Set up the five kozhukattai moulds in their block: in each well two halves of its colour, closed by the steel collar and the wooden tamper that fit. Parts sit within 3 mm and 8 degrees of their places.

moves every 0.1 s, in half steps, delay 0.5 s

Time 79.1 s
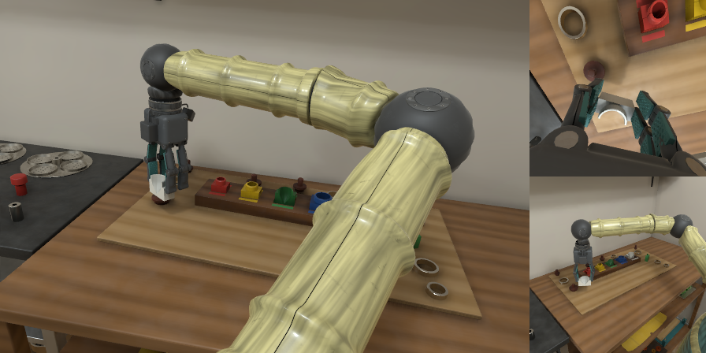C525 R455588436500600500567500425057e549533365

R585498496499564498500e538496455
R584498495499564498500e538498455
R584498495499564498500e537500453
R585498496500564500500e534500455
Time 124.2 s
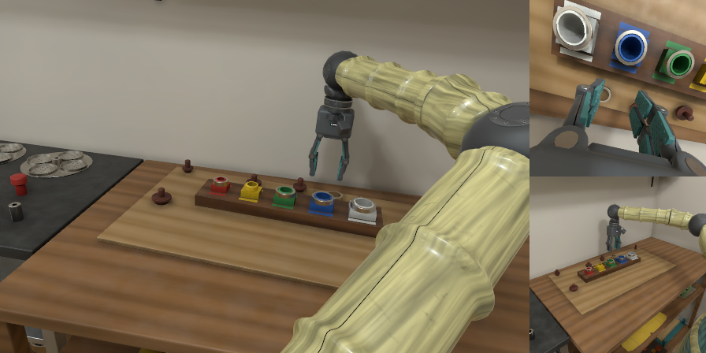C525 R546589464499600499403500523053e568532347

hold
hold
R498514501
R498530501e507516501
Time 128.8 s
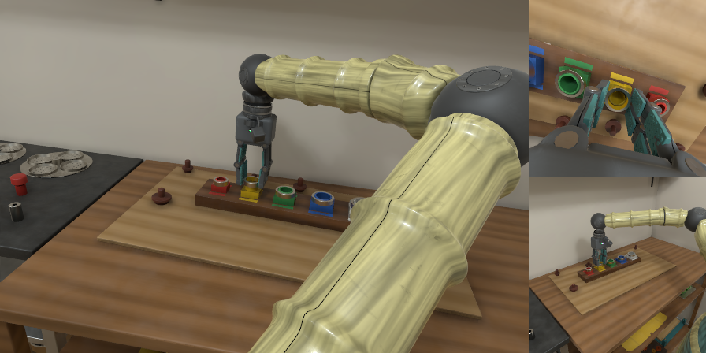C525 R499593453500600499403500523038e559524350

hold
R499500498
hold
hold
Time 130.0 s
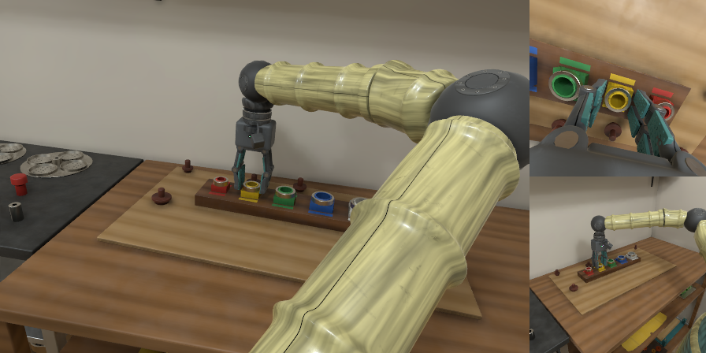C525 R499596453500600499403500523048e559525351

R470456497500500500483e482482504
R440472496e469480515
R415488495e459480525
R400498495e452484530
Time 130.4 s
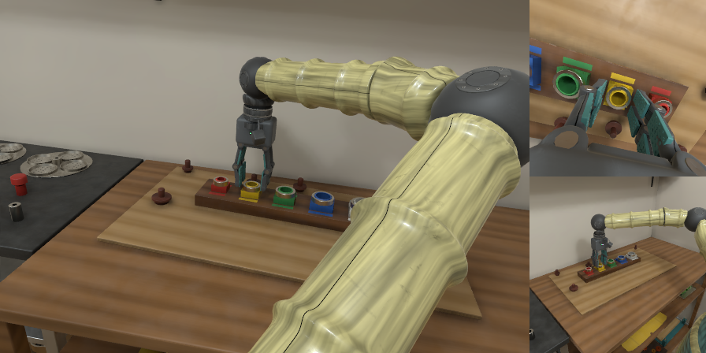C525 R499593453500600499403500523048e559524350

R397500495e450486533
R396502493e445486533
R399506494e444488532
R399510494e443492534
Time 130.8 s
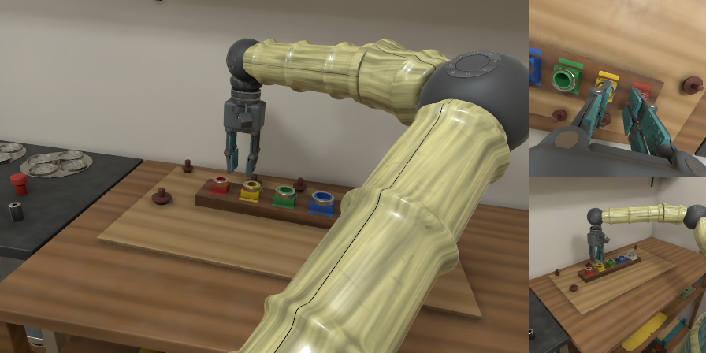C525 R489585452500600499403500523031e555520351

R406518495e445496533
R422528496e455502531
R445534496e468508525
R470532497e486510516
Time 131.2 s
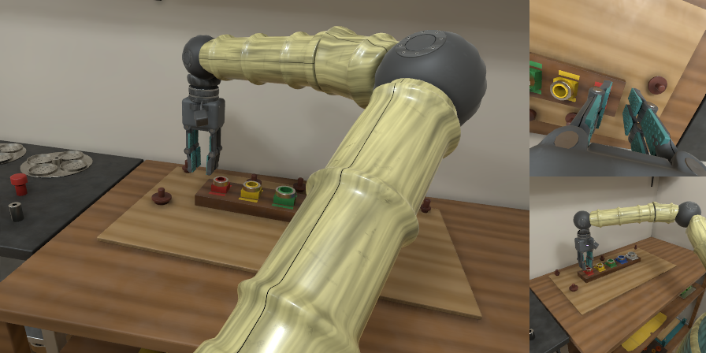C525 R467585451501600499403501523031e544517358

R488526499
R497512499
hold
hold
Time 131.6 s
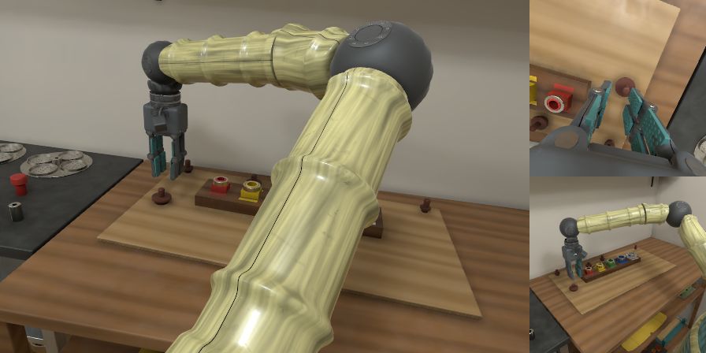C525 R449590450501600499403501523031e533516365

hold
R500518500
R498534501
R498538501
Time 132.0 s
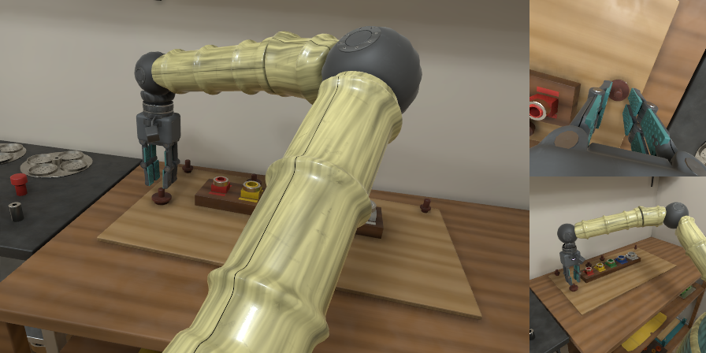C525 R446595450500600499403500523031e530517367

R500528500500498500500e502516508
R501516497e503512505
R500506500500500500500e502506504
hold
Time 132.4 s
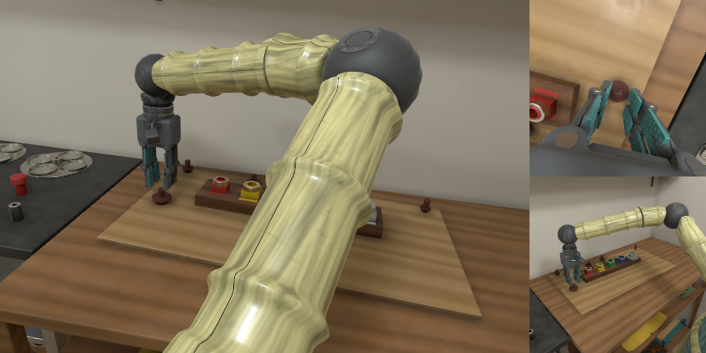C525 R446597450500600499403500523031e531517368

R500498500500500500477
hold
hold
hold
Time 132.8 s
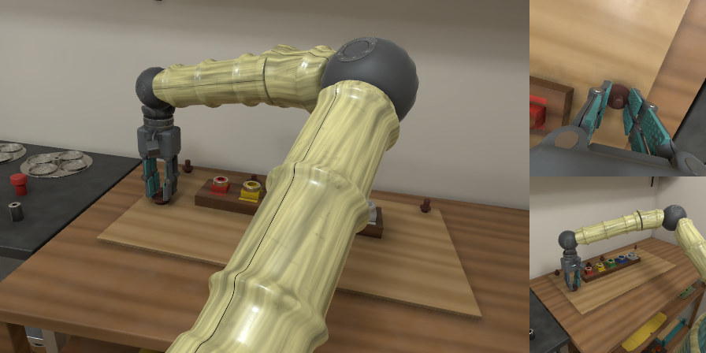C525 R446602450500600499403500523031e531520369

R498496501
R500482500
R506462499500500500497
R525440497e515480477
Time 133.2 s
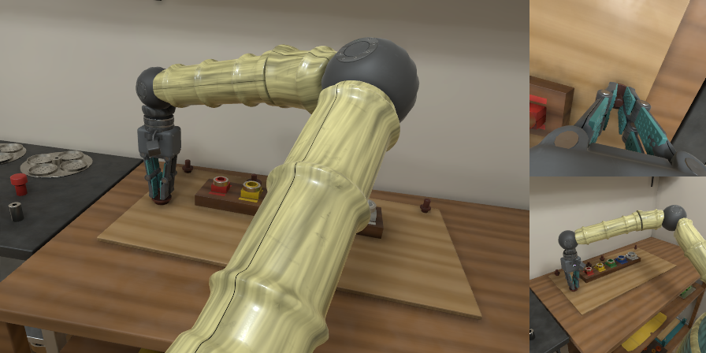C525 R446602450500600499403500523010e531520369

R548428494e531478467
R572434492e547482459
R589448490e557490457
R598466490e560498455
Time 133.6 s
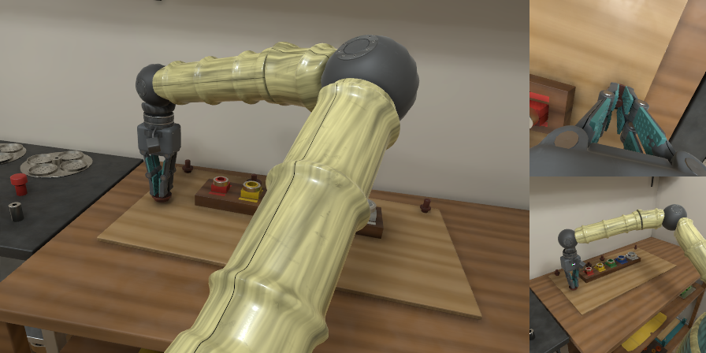C525 R446600450500600499403500523010e531520369

R602476490e560504455
R604482489e560508455
R604486489e560510455
R604492489e557512457
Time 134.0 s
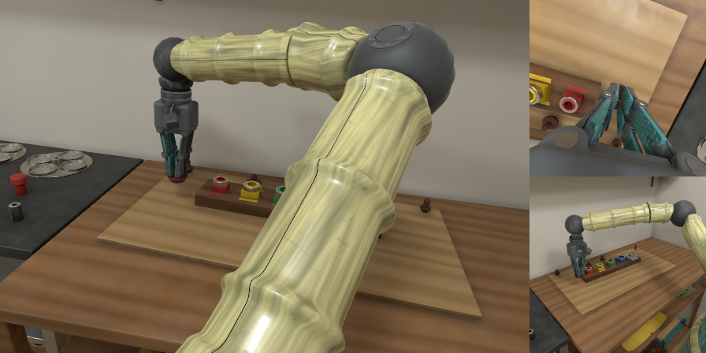C525 R458586449500600499403500523010e537515362

R604498489e554514456
R606498489e552518457
R604498489e550518456
R605498491e546518458
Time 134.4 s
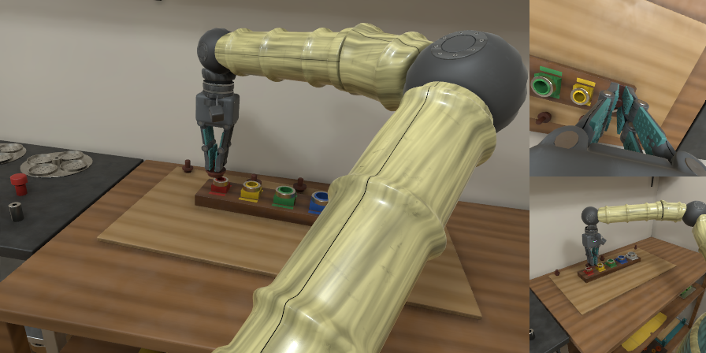C525 R481581446500600499403500523010e551516352

R605500491e544520458
R604498489e542520459
R604498489e539520461
R604500489501500497500e535520463
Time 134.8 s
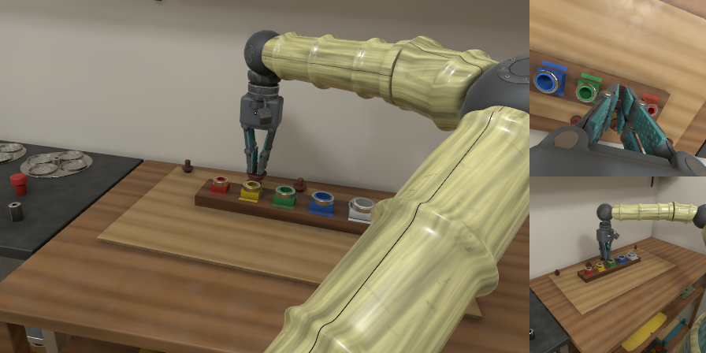C525 R504580444500600499403500523010e563519342

R606500489e533522464
R604502489e530520465
R600506491e527520469
R585516492e523522475
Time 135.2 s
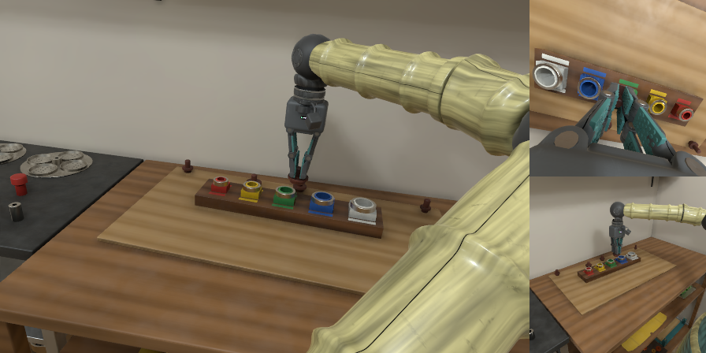C525 R527580442499600499403500523010e573524333

R567524492e520522481
R538528495
R513524498
R498514501
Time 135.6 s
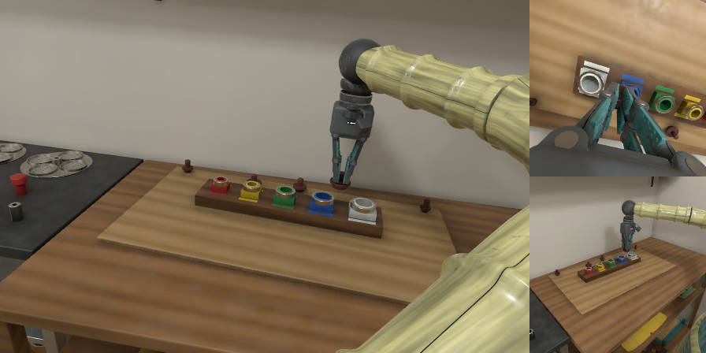C525 R550580439500600499403500523010e581528325

hold
hold
hold
hold
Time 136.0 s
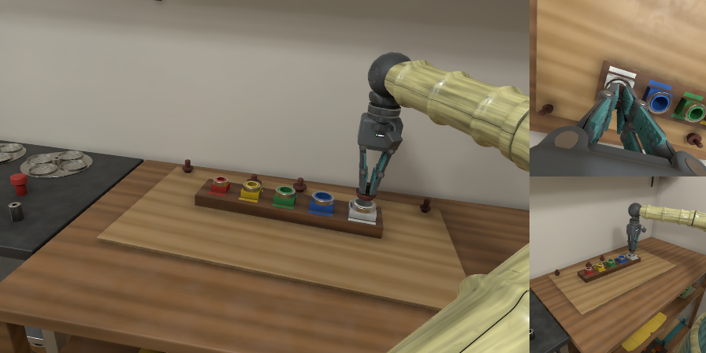C525 R562586438500600499403500523010e585533321

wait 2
R497498499
hold
R498498501
R498498501
hold
R497502499
R498506501
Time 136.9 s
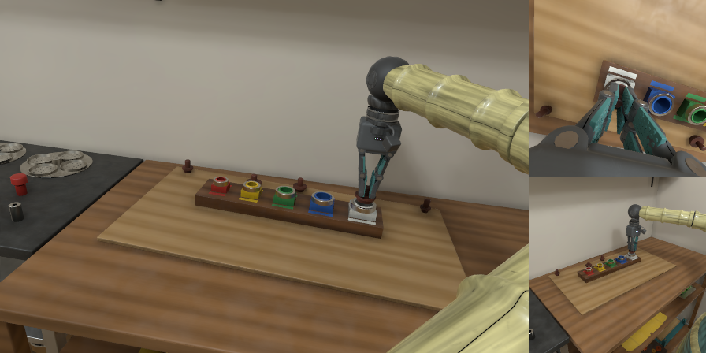C525 R562587438500600499403501523010e585533321

R500510500
R500510500
R499510498
R498510501
R498508501
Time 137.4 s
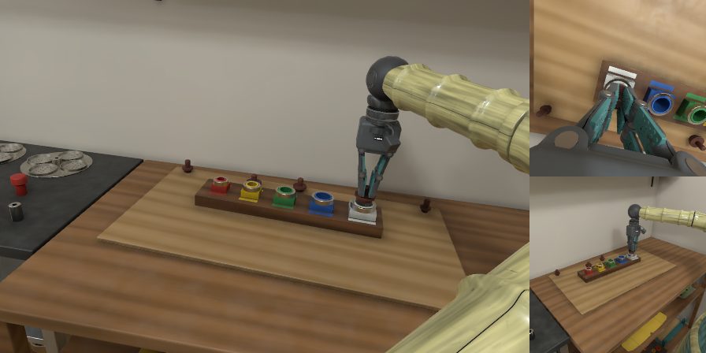C525 R562587438500600499403501523010e585533321

R498506501
R499504498
hold
hold
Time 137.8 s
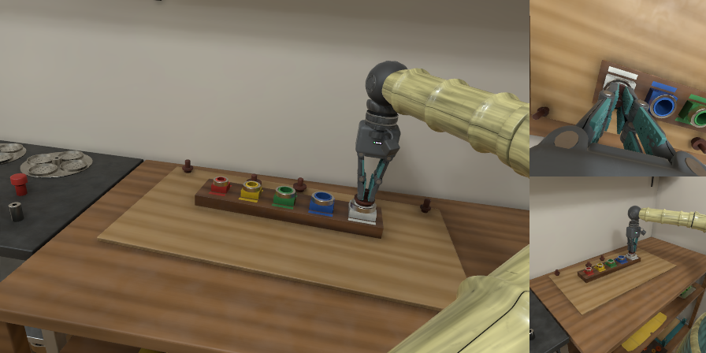C525 R562590438500600499403501523010e585534321

R498500501500500500512
hold
hold
hold
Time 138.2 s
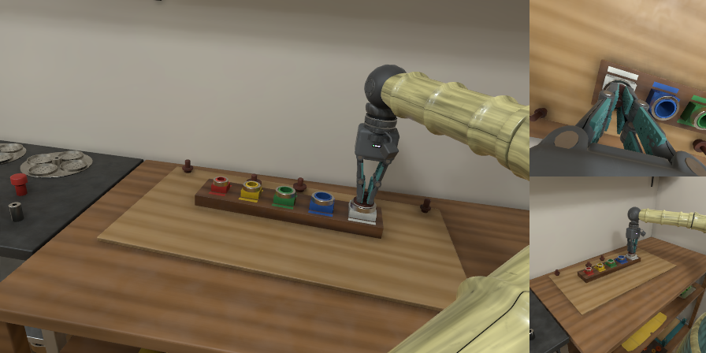C525 R562591438501600499403501523010e586534321

hold
R499484498
R499464498
R500444500e493486504
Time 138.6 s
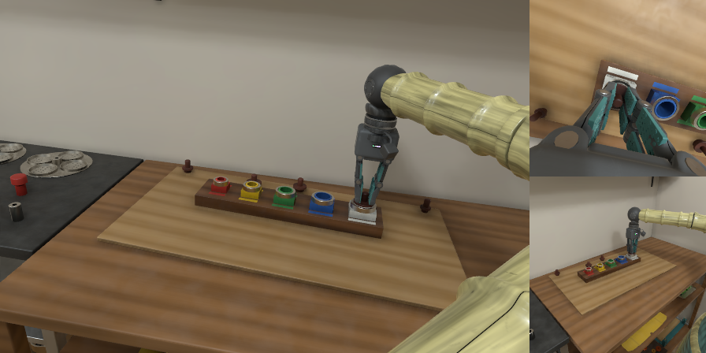C525 R562591438501600499403501523022e585534321

R504434503500500500508e491484504
R531452514e490490512
R561476526e491500518
R585498537e491508527
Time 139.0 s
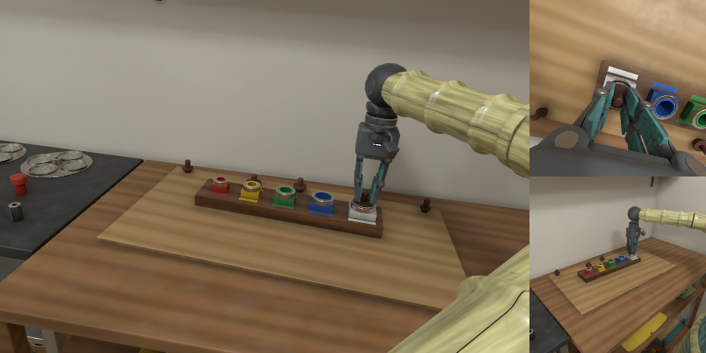C525 R562589438500600499403501523022e585534321

R594506543e488512535
R596510542e486516540
R595516540e483518544
R595526540e483524546
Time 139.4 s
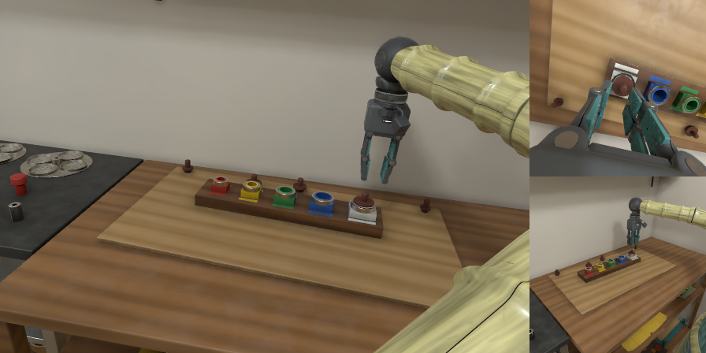C525 R566578440500600499403500523030e584531321

R591536540e481530552
R574548533e486532545
R553556523e493532530
R528548513e501526515
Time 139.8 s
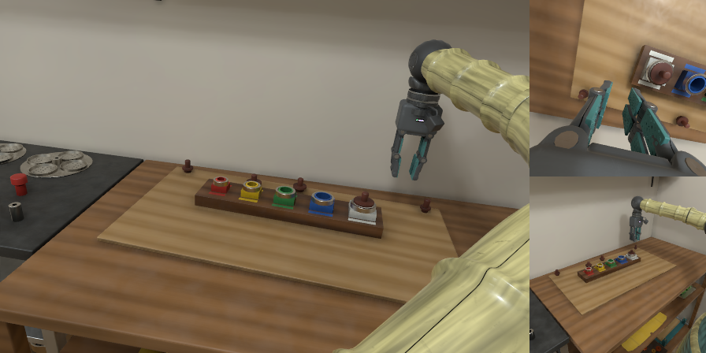C525 R587579449500600499403500523030e581533329

R512536505
R503518501
hold
hold
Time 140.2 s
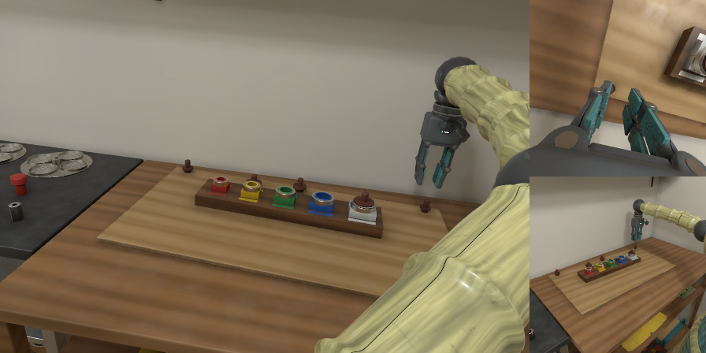C525 R605588456499600499403500523030e577540339

hold
R497516499
R496534500
R498540501
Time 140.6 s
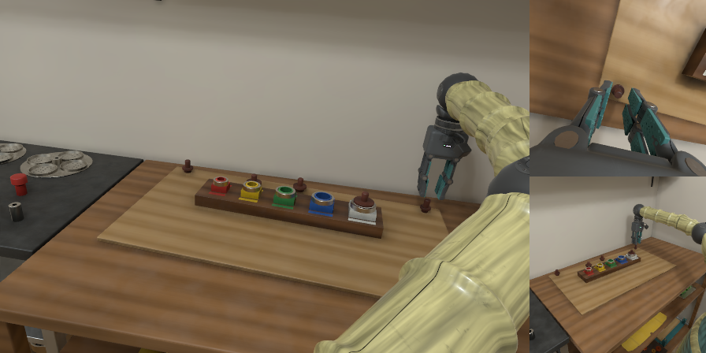C525 R608595457500600499403500523030e577544341

R498530501
R497514499
hold
hold
R500498500500500500478
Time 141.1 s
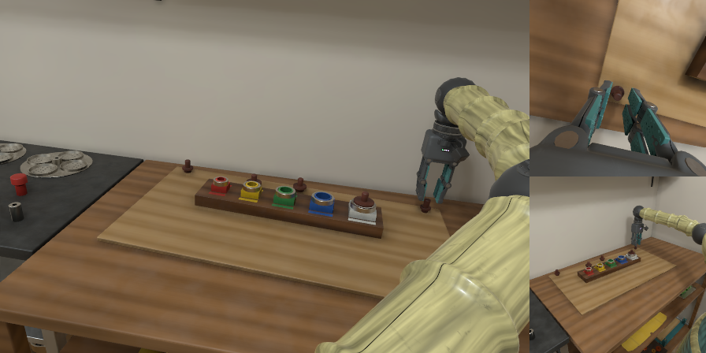C525 R607598457501600499403501523030e578545341

hold
hold
hold
R497496499
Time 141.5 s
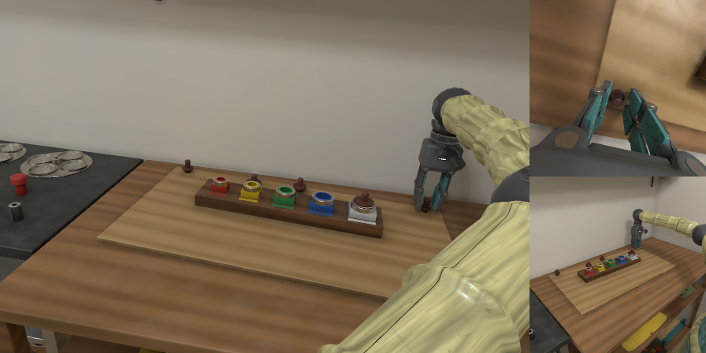C525 R607603457501600499403501523030e579546341

R496480500
R491460500500500500497
R473438500e492476497
R451424500e492470493
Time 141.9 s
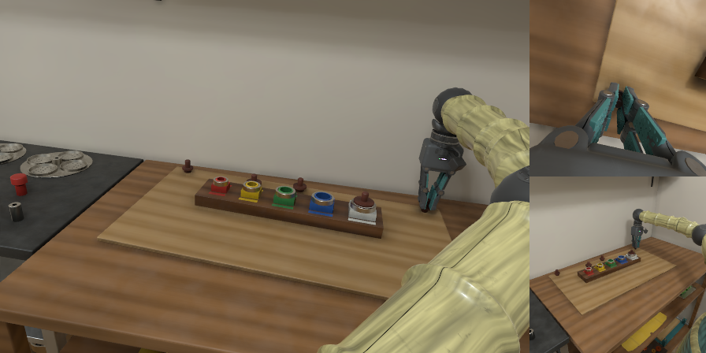C525 R607603457500600499403501523010e579546341

R428432498
R411444499
R400462500
R395472500e491476495
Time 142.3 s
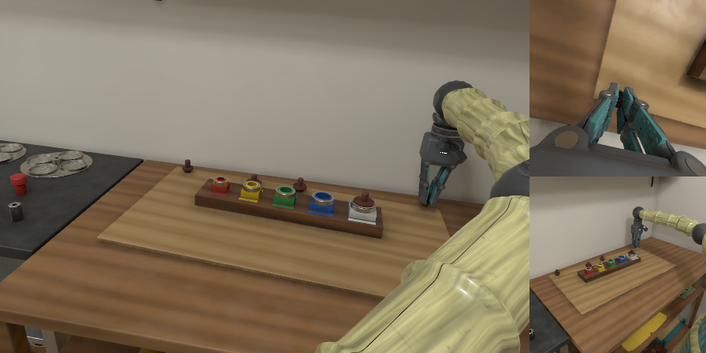C525 R606597457500600499403500523010e578544341

R394480498e492482497
R394486498e491482500
R393490499e487482506
R391494500e485484510
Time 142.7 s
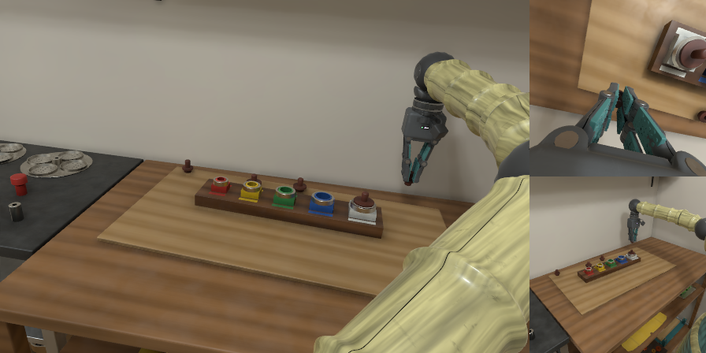C525 R590584457501600500403501523010e576537339

R391498500e482484513
R393498499e480484514
R393498499e477484518
R393498499e476484519
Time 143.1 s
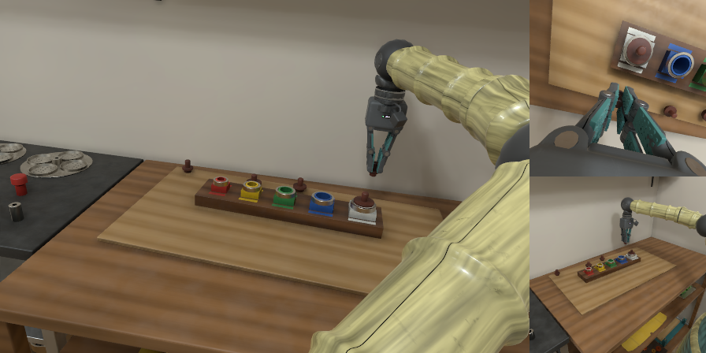C525 R567580457501600500403501523010e574532338

R393500499e471482523
R393500499e469484524
R393498499e466484526
R393500499e463484529
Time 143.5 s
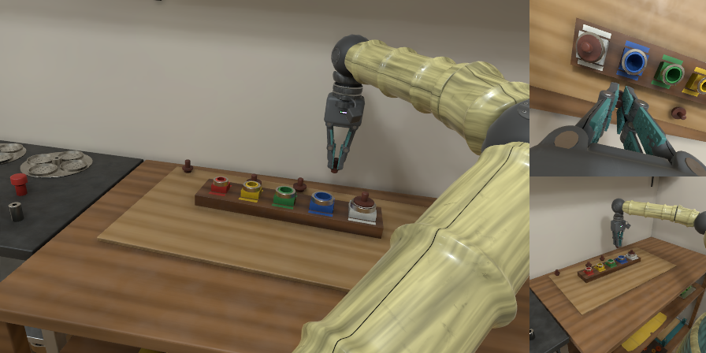C525 R544580457501600499403501523010e571528340

R393500499e461484530
R393500499e458484532
R394502498e455486531
R397506499e453488532
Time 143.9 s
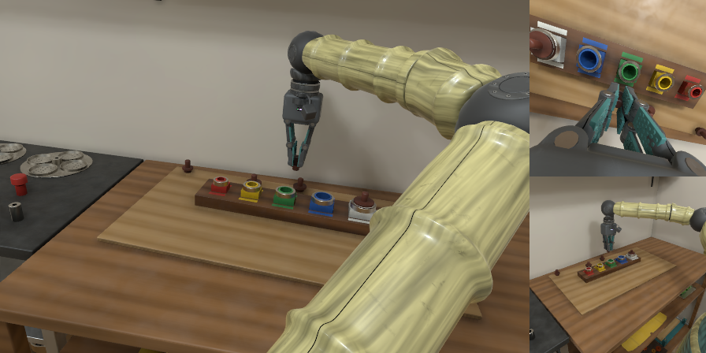C525 R521580457501600499403501523010e564524345

R411516499e459494531
R431524500e470500526
R462528499e486506518
R487526500
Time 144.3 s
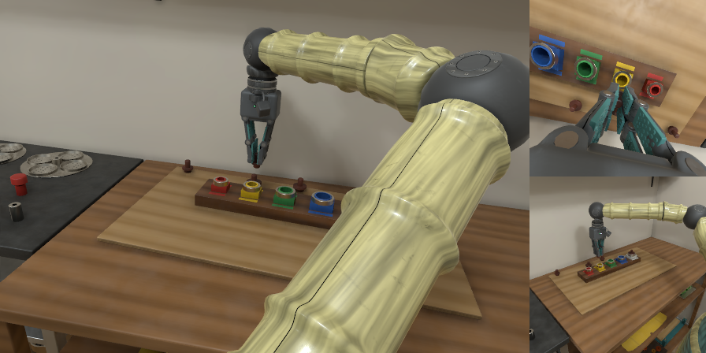C525 R498580457501600499403501523010e556520351

R497516499
hold
hold
hold
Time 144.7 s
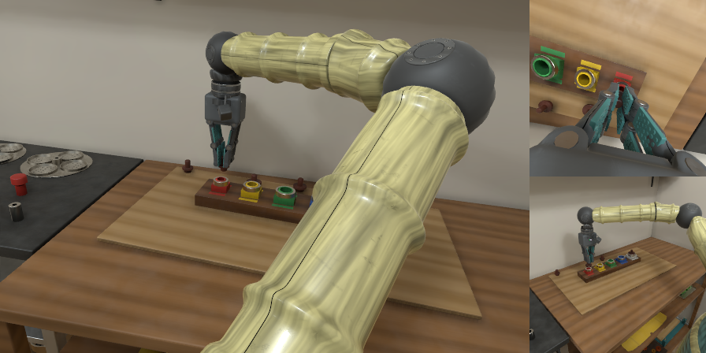C525 R480584457501600499403501523010e547519357

hold
hold
R500500500
R502500499
hold
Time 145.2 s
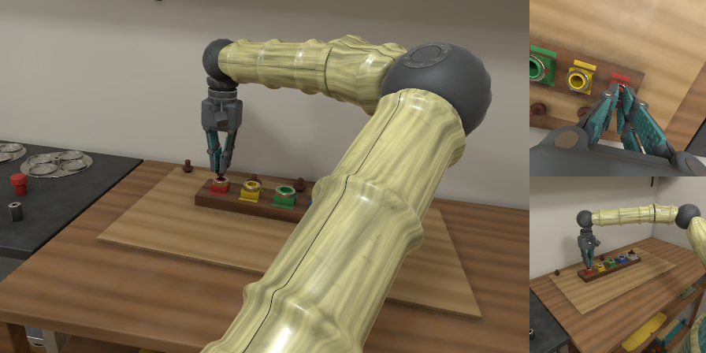C525 R480587457501600500403501523010e547520358

R500500500
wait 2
R500502500
R500506500
R498510501
R498510501
R500510500
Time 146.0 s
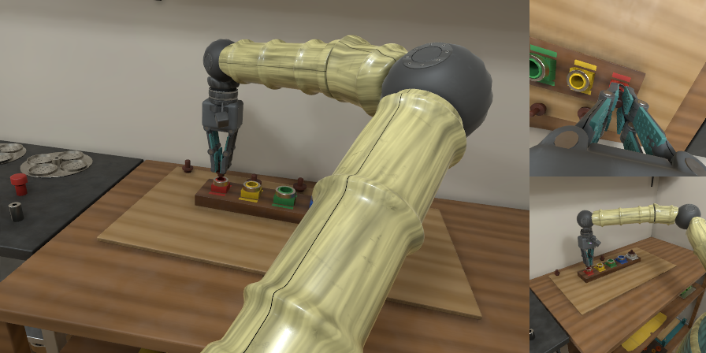C525 R480587457501600500403501523010e547520358

R500510500
R499510498
R497508499
R500504500
